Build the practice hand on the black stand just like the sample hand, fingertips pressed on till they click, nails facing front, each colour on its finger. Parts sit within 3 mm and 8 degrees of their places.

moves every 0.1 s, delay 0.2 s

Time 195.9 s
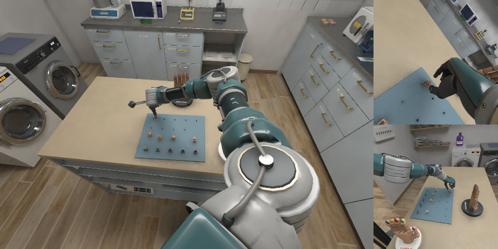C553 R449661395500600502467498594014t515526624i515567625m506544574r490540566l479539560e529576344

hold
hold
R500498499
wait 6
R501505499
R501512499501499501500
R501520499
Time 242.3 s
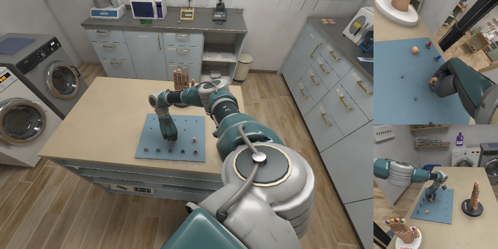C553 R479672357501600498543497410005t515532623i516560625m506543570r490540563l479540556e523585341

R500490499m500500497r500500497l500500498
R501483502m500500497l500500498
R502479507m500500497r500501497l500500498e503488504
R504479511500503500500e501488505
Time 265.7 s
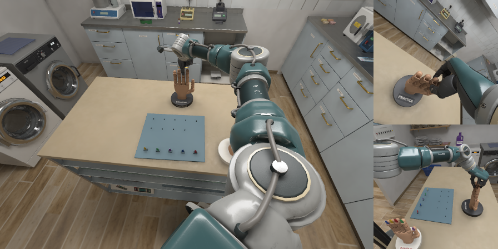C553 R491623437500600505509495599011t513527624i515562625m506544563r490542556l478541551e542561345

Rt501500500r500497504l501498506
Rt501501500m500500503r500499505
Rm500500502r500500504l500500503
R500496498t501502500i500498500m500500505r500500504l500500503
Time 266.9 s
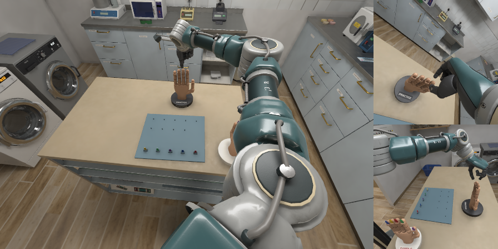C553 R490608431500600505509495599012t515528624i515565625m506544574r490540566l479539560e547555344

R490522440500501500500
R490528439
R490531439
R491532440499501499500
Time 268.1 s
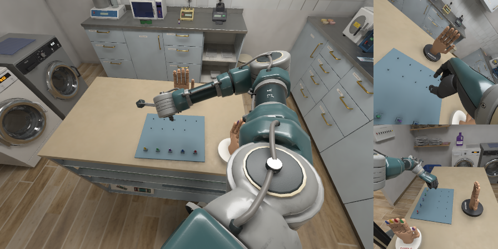C553 R480638363501600506512494599013t515527624i515566625m506544574r490540566l479539560e556562341

R493533452
R495533464
R496531476500500500500
R499525487
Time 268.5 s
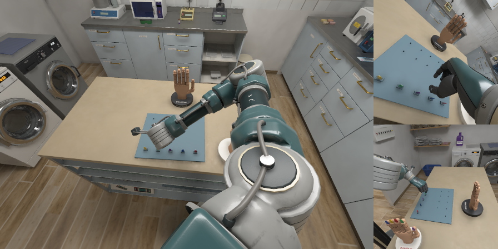C553 R477651343501600506513494599013t515527624i515566625m506544574r490540566l479539560e546570343

R500517493
R500509498
hold
hold
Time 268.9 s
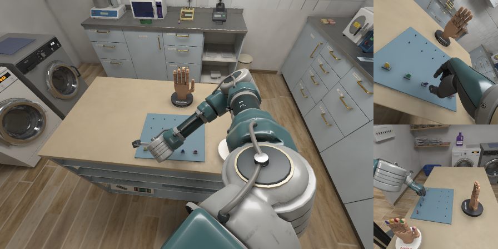C553 R476661338501600506513494599013t515527624i515566625m506544574r490540566l479539560e540578342

R500499498
hold
Rt500504500i500499501
Rt500506500i500497501
Ri500495500
Rt500504499i500495499
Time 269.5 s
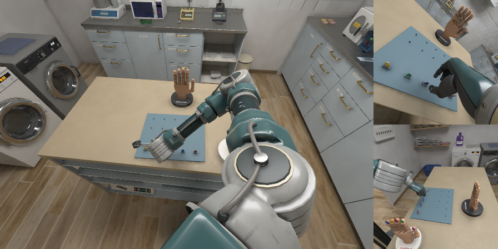C553 R476661338501600506513494599012t515528625i515566625m506544574r490540566l479539560e540578342

Rt501510497i502489497m500500497r500500498l500500498
Rt500499500i500499500m499500500r499500500l500499500
Rt500497501m500500501r500500501l500500501
Rr500500501l500500501
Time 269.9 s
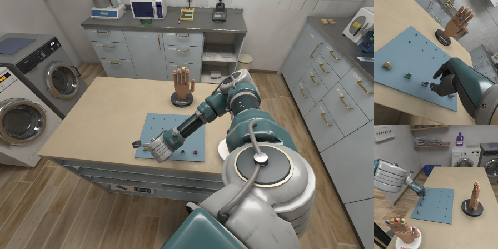C553 R476661338501600506513494599000t516538623i516556624m506544573r490540565l479539559e540578342

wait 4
R500500499
R499500500
hold
hold
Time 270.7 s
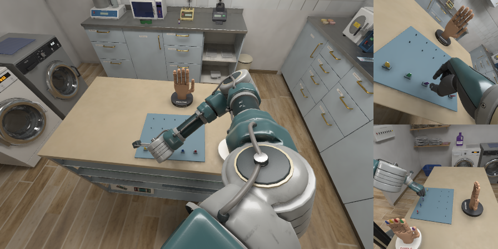C553 R476661338501600506513494599004t515533624i516560625m506544575r490540566l478539560e540578342

hold
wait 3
R500503498500501500500
R500507498
R500513498e495503500
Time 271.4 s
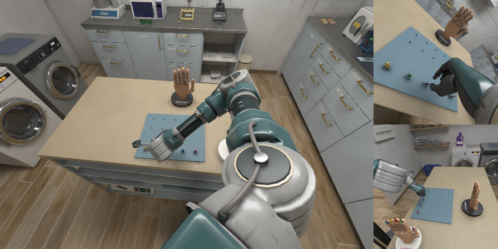C553 R476661338501600506513494599004t515533624i516560625m506544575r490540566l478539560e540578342

R500515499501501500500
R500513499
R500508499
R501503499
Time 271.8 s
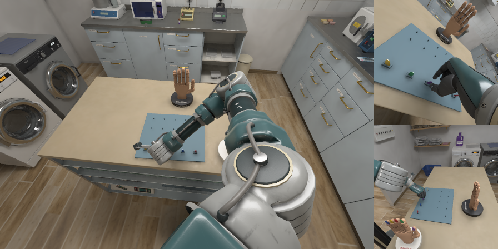C553 R476666338501600506515493599004t515533624i516560625m506544575r490540566l478539560e538580342

hold
R500500498
hold
hold
R500500499t500505500i501495500
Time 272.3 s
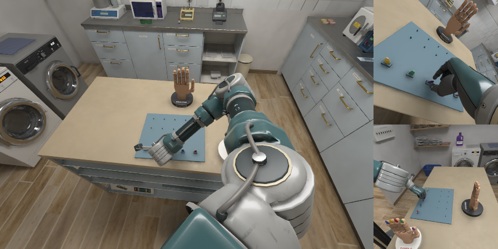C553 R476668338501600507515493599004t515533624i516560625m506544575r490540566l478539560e537581342

hold
Rt500505500i501495500
Rt499505500i500495500
Ri500495500
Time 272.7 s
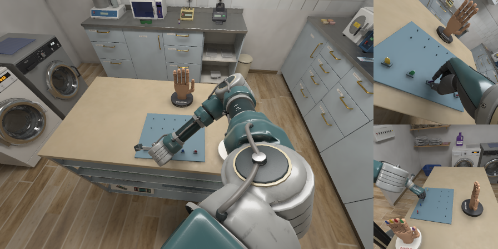C553 R476668338501600507515493599000t515538624i516556626m506544575r490540566l478539560e537581342

Rt500502500i500497500
Rt501504498i501495498m500500499r500500499l501500499
Rt502509496i502491496m500500497r500500497l501500497
Rt502512495i502489495
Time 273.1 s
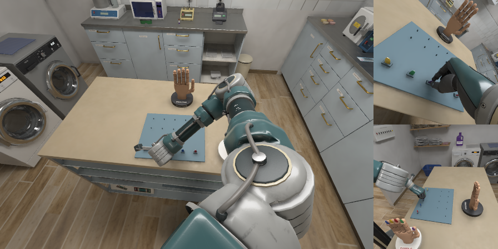C553 R476668338501600507515493599000t515539625i516554626m506544574r490540566l478539560e537581342

Rm500500497r500500497l501500497
Rm500500497r500500497l501500497
R500496498t501510497m500500497r500500497
R500490498i502489496m500500497r500500497l500500498
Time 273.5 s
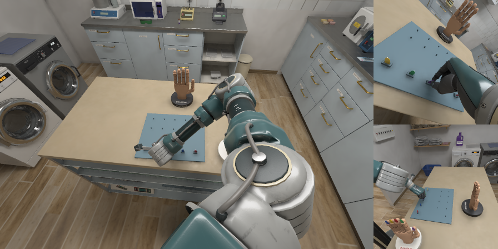C553 R476668338501600507515493599000t515540624i516553625m506544571r490540563l479539556e537581342

R501483504
R504478513m500500497r500501497l500501498
R509474527500499500500
R514471542m500500497l500501498
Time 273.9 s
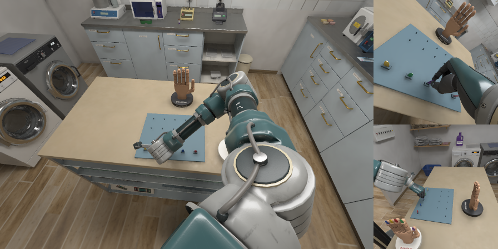C553 R476664340501600507515493599000t515540624i517553625m506544567r490540559l479539554e538580342

R518470552499499500500e538468497
R520471557499499500500m500501498r499501499l500501499e536471494
R519471559500498501500e533474492
R519471559
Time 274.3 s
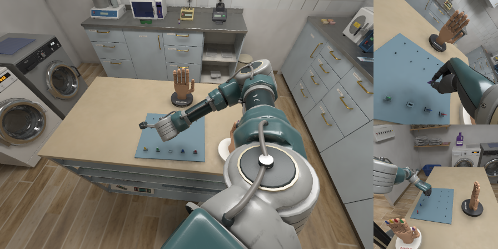C553 R483651361501600506513494599000t515540624i517553625m507544564r490541557l479541552e553567341

R519470559501498501500m500500499r500502499
R519471559500498500500
R519471559500497500500
R519471559
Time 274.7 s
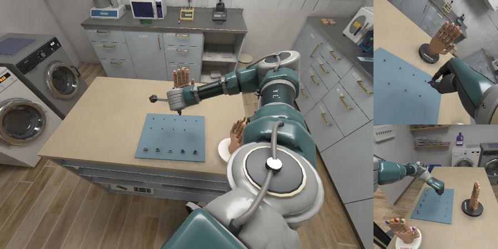C553 R489641382500600506510494599000t515540624i517553625m507545563r490542556l478541551e561561339

R520472559501498500500
R520472560501498500500
R519476558501498500500
R517481554501498501500e485495508
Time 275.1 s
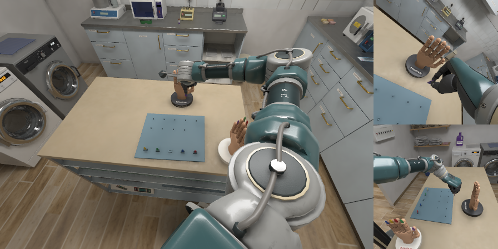C553 R497630407500600506507494600000t515540624i517553625m507545563r490543556l478541551e565558337

R515488547e481498509
R513495539
R509504526
R505508513
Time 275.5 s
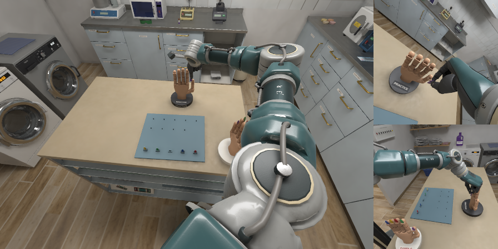C553 R503623429499600506505494600000t515540624i517553625m507545563r490543556l478541551e559557340

R502507504
hold
hold
hold
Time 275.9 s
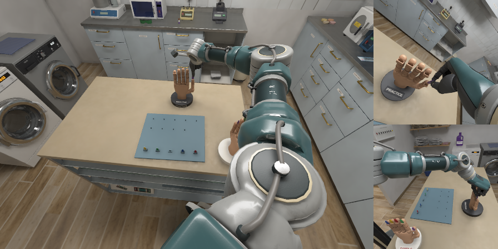C553 R506626435499600506505494600000t515540624i517553625m507545563r490543556l478541551e555558341

hold
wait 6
R500502498499499499500
R500505498499498499500
R499507498499498499500
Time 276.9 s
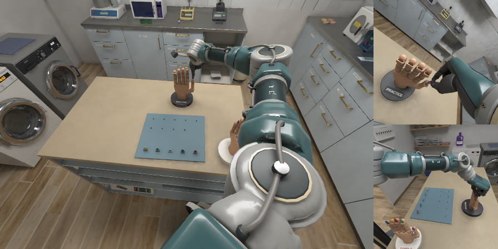C553 R505626435500600506505494600000t515540624i517553625m507545563r490543556l478541551e554558342

R500506498
R500506498
R501507498
R500506497
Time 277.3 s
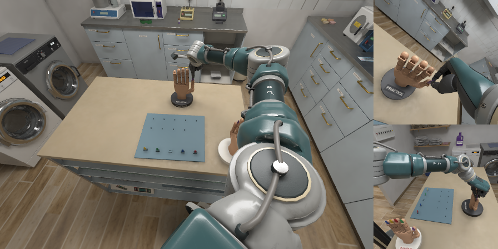C553 R505629435501600505503495600000t515540624i517553625m507545563r490543556l478541551e553559342

R500505497
hold
hold
hold
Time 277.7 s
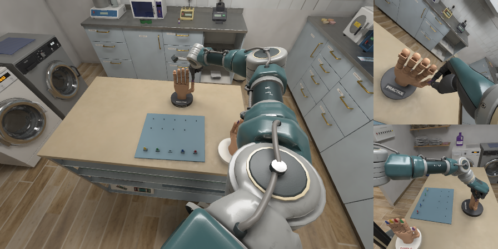C553 R505632435501600505503495600000t515540624i517553625m507545563r490543556l478541551e553560342

Rt501505498i501494498
R500500498t500501500i500499500
Rt500499500i500501500
Rt500498500i500501500
Rt500498500i500502500
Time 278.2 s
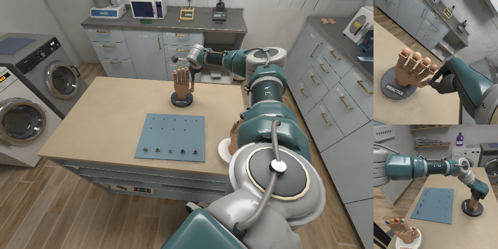C553 R505632435501600505503495600000t515539624i516554626m507545563r490543556l478541551e553560342

Rt500497500i499503500
Rt500496500i499505500m500499504r500498503l500500502
Rr500497504l500499503
Rm500499508r500498506l501497504
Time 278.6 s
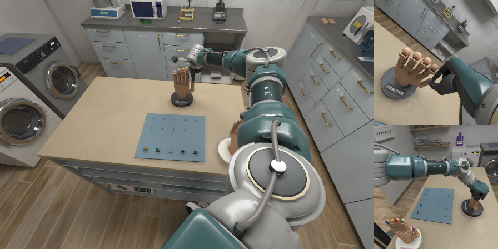C553 R505632435501600505503495600000t515536624i516557626m507545563r490543556l478541551e553560342

Rt500499500i500502500l501499505
Rm500501504l500500503
Rt500499500m500500502r500500502l500500503
Rm500500502r500500502
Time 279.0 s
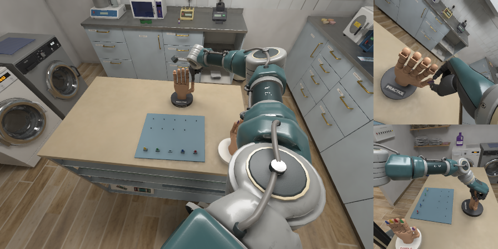C553 R505632435501600505503495600003t515534624i516560626m507543571r490540563l479539557e553560342

R500496497r500500502
R500490497m500500502r500500502l500500501
R499486490
R497485479
R495491463500501500500
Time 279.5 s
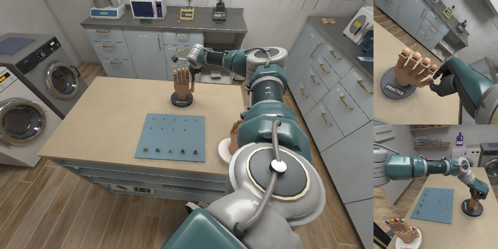C553 R505631434501600505503495600004t515533624i516561626m507544574r490540565l478539559e553560342

R493500449
R491509439500501500500
R490516436500502500500
R490520435
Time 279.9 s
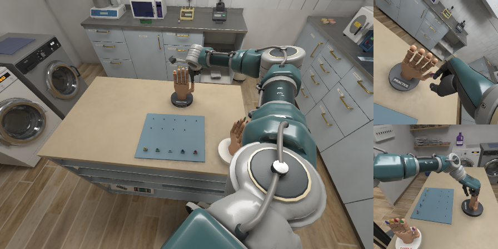C553 R504627422501600505504494600004t515533624i516561626m507543574r490540566l478539559e562558338

R490522435499502500500
R491523435499502500500
R491523436500503500500e502502499
R491523436e496503502
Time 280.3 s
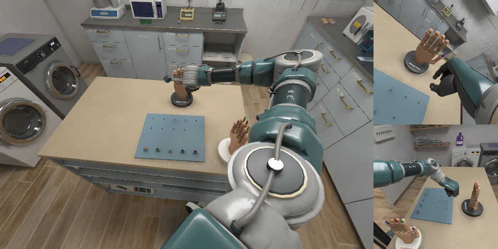C553 R500636394500600506507494600004t515533624i516561626m507543574r490540566l478539559e570558334

R490522436500502500500
R490523436499502499500
R490523436499502499500
R491522440500502500500
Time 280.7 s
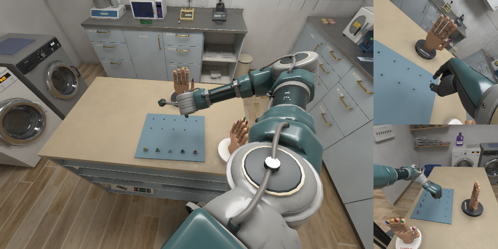C553 R497644372500600507510493599004t515533624i516561626m507543574r490540566l478539559e569560335

R493520445
R494519454e478517507
R495519464e477516506
R496517476
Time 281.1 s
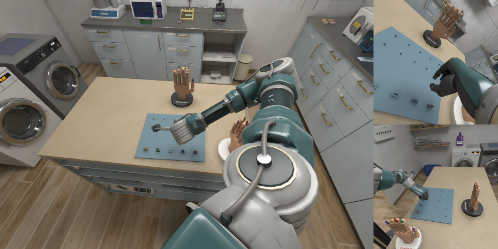C553 R493653348500600506512494599004t515533624i516561626m507543574r490540566l478539559e561567338

R498514487500500499500
R500509494
hold
hold
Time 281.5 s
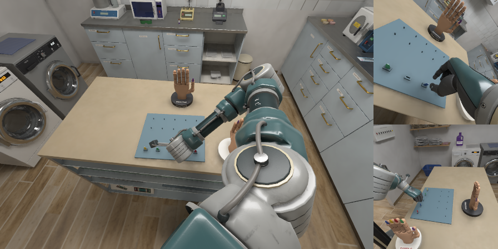C553 R492660338500600506512494599004t515533624i516561626m507543574r490540566l478539559e554572340

hold
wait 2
R500499500
hold
hold
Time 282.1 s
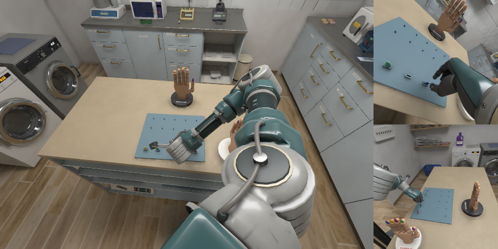C553 R492661337501600506512494599004t515533624i516561626m507543574r490540566l478539559e553573340

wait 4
R500503499500501501500
R500507499
R500513499500501500500
R500515499500501500500
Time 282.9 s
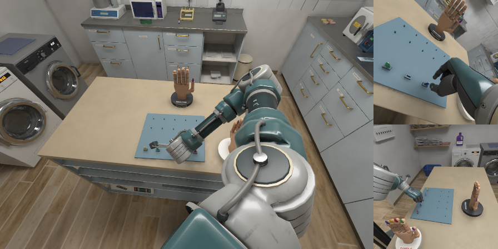C553 R492661338501600506513494599004t515533624i516561626m507543574r490540566l478539559e553573340

R500513499
R500508498
R500504498
hold
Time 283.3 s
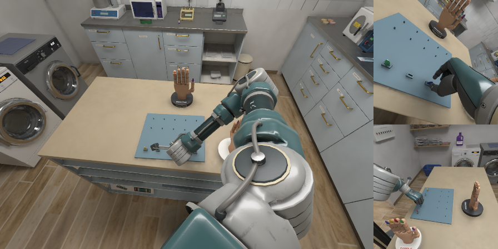C553 R492667338500600506515494599004t515533624i516561626m507543574r490540566l478539559e551576340

hold
hold
Rt500504500i500494500
R500500499
Rt500504500i501494500
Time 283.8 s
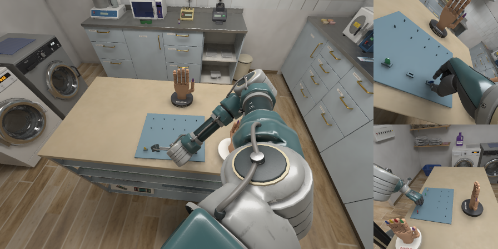C553 R492668338500600506514494599004t515533624i516561626m507543574r490540566l478539559e551577340

Rt500504500i501494499
Rt500504500
Rt500502500
Rt501504499i501496499m500500499
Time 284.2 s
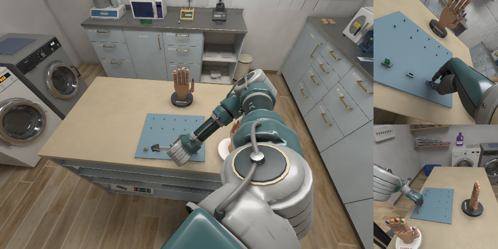C553 R492668338500600506514494599000t515537624i516554626m507543574r490540566l478539559e551577340

Rt501508497i501491497m500500497r500500498l501500498
Rt501511496i502488496r500500497
Rm500500497r500500497l501501497
Rt501511496i502488495m500500497r500500497
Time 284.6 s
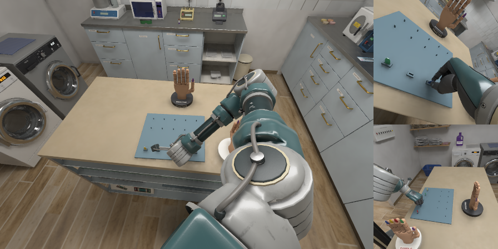C553 R492668338500600506514494599000t515539624i516552626m507544572r490540565l479539558e551577340

R500496498m500500497r500500497l501500498
R500490498m500500497r500500497l500500498
R499483504
R498476514i502489496m500500497r500501497l500500498
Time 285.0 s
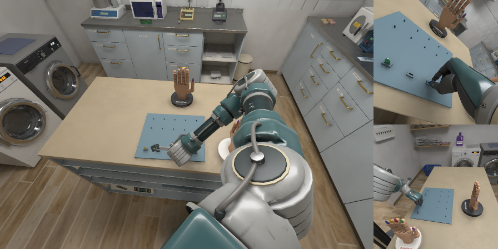C553 R492666338500600506514494599000t515539624i517552625m507544568r490540561l479540555e552576340

R496471528
R494468543m500500497r500501498l500501498e516475499
R493467554e516476498
R492466559m500501498r500501498l500501498e513479498
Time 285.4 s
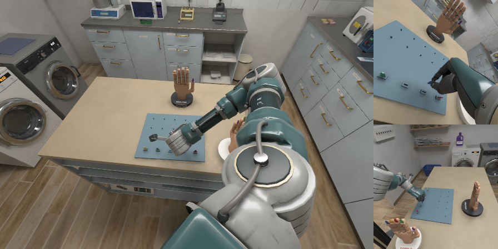C553 R491657346500600506514494599000t515539624i517552625m507544565r490541558l479540553e555571340

R493467560500499500500e510483498
R493467560
R493467560t502511496r499502499l500501500
R492467560
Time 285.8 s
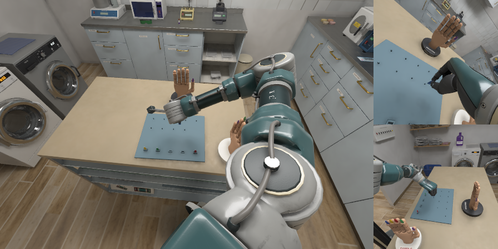C553 R488644370501600506513494599000t515539624i517552625m507545563r490542556l478541551e560563339

R492466560501499501500
R492466560
R492466560e481491508
R492466560
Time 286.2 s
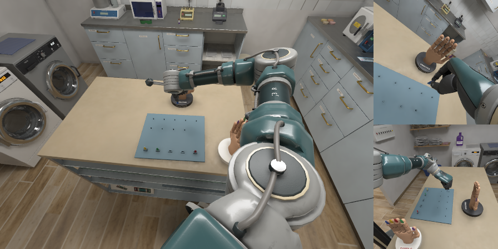C553 R484631395500600506512494599000t515539624i517552625m507545563r490543556l478542551e558560340

R492467557501499500500
R494471553
R495475546
R496481538
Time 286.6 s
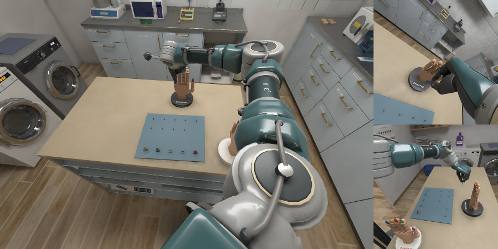C553 R481618419500600506512494599000t515539624i517552625m507545563r490543556l478542551e549557344

R496488527
R498497516501500500500
R499501506
R500502501
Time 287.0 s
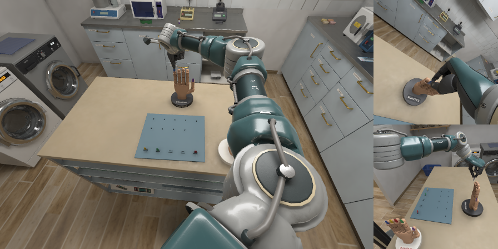C553 R479612434500600506511494599000t515539624i517552625m507545563r490543556l478542551e537556346

hold
hold
hold
hold
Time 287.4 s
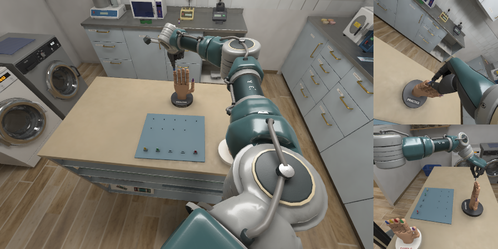C553 R479613435500600506511494599000t515539624i517552625m507545563r490543556l478542551e535556346

hold
R501499497
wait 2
R500499497
hold
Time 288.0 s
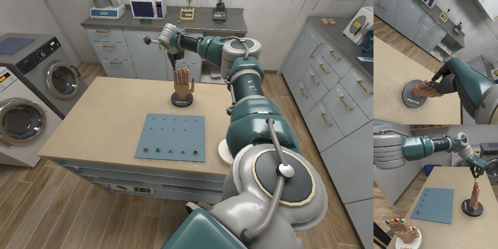C553 R479613435500600506511494599000t515539624i517552625m507545563r490543556l478542551e535556346

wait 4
R500501498502502499500
R500503499504503499500
R499506499504503499500
R500506499503502499500
R501507498
